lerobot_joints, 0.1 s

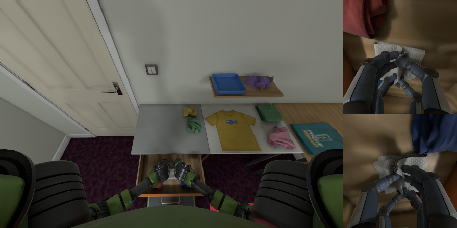R joints -50 -23 95 -31 -47 -111, 258 -39 709, -9 13 -99, -100 -2 8, 0, tips 0 -7 141, 12 10 144, -12 9 144. L joints -53 -22 94 -33 -49 -107, 257 31 709, -8 -12 -99, 100 1 -8, 0, tips 0 5 139, 12 -9 144, -12 -8 143. Torso joints 698. Base. Head 0 55. Camera 103 0 1693, 57 0 -82, 0 -100 0
{"right_j1.pos": -50.4, "right_j2.pos": -23.3, "right_j3.pos": 94.7, "right_j4.pos": -30.9, "right_j5.pos": -46.9, "right_j6.pos": -111.2, "right_grip.pos": 0, "right_thumb_x.pos": 0.0, "right_thumb_y.pos": -6.9, "right_thumb_z.pos": 141.0, "right_index_x.pos": 11.5, "right_index_y.pos": 10.2, "right_index_z.pos": 144.3, "right_middle_x.pos": -11.5, "right_middle_y.pos": 9.5, "right_middle_z.pos": 143.9, "left_j1.pos": -52.8, "left_j2.pos": -22.5, "left_j3.pos": 94.2, "left_j4.pos": -32.7, "left_j5.pos": -49.1, "left_j6.pos": -107.2, "left_grip.pos": 0, "left_thumb_x.pos": 0.0, "left_thumb_y.pos": 5.3, "left_thumb_z.pos": 139.2, "left_index_x.pos": 11.5, "left_index_y.pos": -8.9, "left_index_z.pos": 143.5, "left_middle_x.pos": -11.5, "left_middle_y.pos": -8.1, "left_middle_z.pos": 143.3, "t1.pos": 697.7, "forward.pos": 0.0, "left.pos": 0.0, "turn_left.pos": 0.0, "pan.pos": -0.1, "tilt.pos": 55.0}

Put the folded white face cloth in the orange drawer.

{"right_j1.pos": -51.1, "right_j2.pos": -23.6, "right_j3.pos": 94.9, "right_j4.pos": -30.4, "right_j5.pos": -47.4, "right_j6.pos": -111.0, "right_grip.pos": 0, "right_thumb_x.pos": 0.0, "right_thumb_y.pos": 1.5, "right_thumb_z.pos": 138.0, "right_index_x.pos": 11.5, "right_index_y.pos": 1.6, "right_index_z.pos": 141.1, "right_middle_x.pos": -11.5, "right_middle_y.pos": 2.5, "right_middle_z.pos": 141.3, "left_j1.pos": -53.2, "left_j2.pos": -22.7, "left_j3.pos": 94.5, "left_j4.pos": -31.8, "left_j5.pos": -49.8, "left_j6.pos": -107.4, "left_grip.pos": 0, "left_thumb_x.pos": 0.0, "left_thumb_y.pos": -1.6, "left_thumb_z.pos": 137.3, "left_index_x.pos": 11.5, "left_index_y.pos": 0.1, "left_index_z.pos": 140.6, "left_middle_x.pos": -11.5, "left_middle_y.pos": 0.0, "left_middle_z.pos": 140.8, "t1.pos": 697.7, "forward.pos": 0.1, "left.pos": 0.0, "turn_left.pos": 0.0, "pan.pos": -0.1, "tilt.pos": 55.0}
